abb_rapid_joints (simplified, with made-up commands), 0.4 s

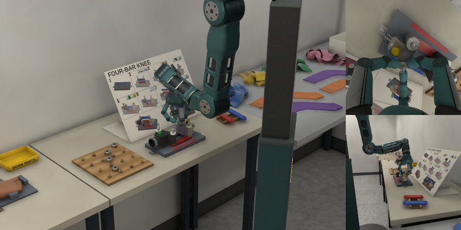R joints 35 0 106 -40 -99 -103, 287 -229 67, 0 0 -100, 51 86 0, 17, tips 0 -18 136, 14 8 136, -14 8 136. Torso joints 811. Base. Camera -185 1736 1052, 22 -88 -42, -97 -24 -1
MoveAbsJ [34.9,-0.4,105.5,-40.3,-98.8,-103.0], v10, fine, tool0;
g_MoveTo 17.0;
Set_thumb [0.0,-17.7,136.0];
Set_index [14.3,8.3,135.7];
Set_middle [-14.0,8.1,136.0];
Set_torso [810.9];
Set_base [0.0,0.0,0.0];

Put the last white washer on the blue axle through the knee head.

MoveAbsJ [34.9,-0.4,105.6,-40.2,-98.6,-103.2], v10, fine, tool0;
g_MoveTo 16.2;
Set_thumb [0.0,-17.6,135.9];
Set_index [14.9,7.8,135.8];
Set_middle [-14.5,7.6,136.0];
Set_base [0.1,0.0,0.0];
